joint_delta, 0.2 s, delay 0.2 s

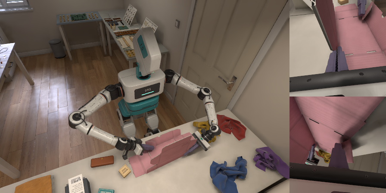R joints 98 61 -120 111 -41 30 -92, 438 -99 35, 12 79 -60, -95 -8 -30, 0. L joints 78 38 -89 66 -43 62 -81, 569 90 34, 0 -80 -60, -100 0 0, 3. Torso joints 271. Base. Camera 895 -398 1054, -65 32 -69, 43 90 2

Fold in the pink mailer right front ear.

R479536542428539590446500 L499501500502498496500498 B500500500
